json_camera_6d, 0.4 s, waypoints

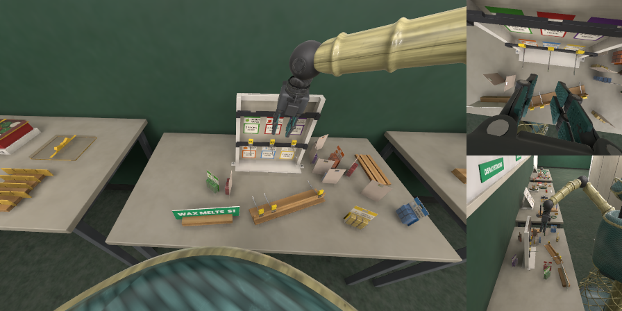R 173 -99 619, -5 59 80, 97 21 -9, 36. Base. Head 33 45. Camera 693, 0 -71 -71
{"arm": {"position": [0.173, -0.099, 0.619], "rotation": [0.226, -0.776, 0.589, 0.973, 0.212, -0.094], "gripper": 0.036}, "base": [0.000, 0.000, 0.000], "head": [0.581, 0.783]}

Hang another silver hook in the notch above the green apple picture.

{"arm": {"position": [0.166, -0.060, 0.622], "rotation": [-0.289, -0.794, 0.535, 0.949, -0.164, 0.270], "gripper": 0.036}, "base": [0.000, 0.000, 0.000], "head": [0.581, 0.783]}
